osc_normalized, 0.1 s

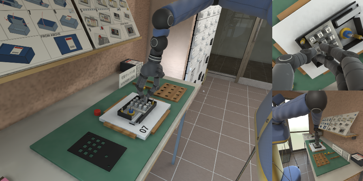R 610 -222 91, 11 11 -99, 57 81 15, 1, tips 0 -13 177, 15 13 179, -15 7 178. Base. Camera 289 493 522, 41 -79 -46, -87 -49 6

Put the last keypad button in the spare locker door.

[-0.001, 0.002, -0.006, 0.000, 0.000, 0.000, 1.00, 0.000, 0.000, 0.000, 0.000, 0.000, 0.000, 0.000, 0.000, 0.000, 0.000, 0.000, 0.000]
